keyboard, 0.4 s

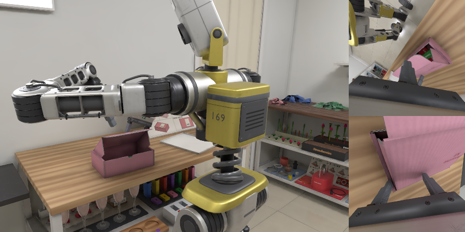R -184 401 1186, -32 92 -22, -75 -39 -54, 80. L -230 268 967, 38 91 14, -82 26 51, 0. Base. Camera 505, 0 24 97, 100 -1 0

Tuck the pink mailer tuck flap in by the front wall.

L> d55 f3 w52 k2 e14 l8
